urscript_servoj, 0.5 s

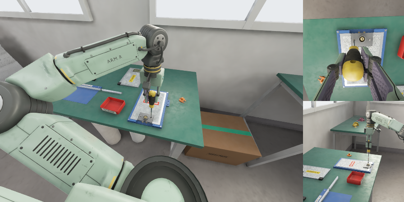R joints -84 112 65 122 -122 -98 -42, 564 94 189, 0 1 -100, 5 100 1, 31. Torso joints 560. Base. Head 13 47. Camera 233 18 530, 67 16 -73, 23 -97 0
servoj([-1.4646, 1.9633, 1.1389, 2.1240, -2.1314, -1.7060, -0.7353])
rq_move(189)
set_torso([0.560])
set_base([0.000, 0.000, 0.0000])
set_head([0.2313, 0.8181])

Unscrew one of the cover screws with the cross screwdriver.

servoj([-1.4811, 1.9636, 1.1465, 2.1166, -2.1316, -1.7006, -1.8507])
rq_move(209)
set_torso([0.559])
set_base([0.000, 0.000, -0.0001])
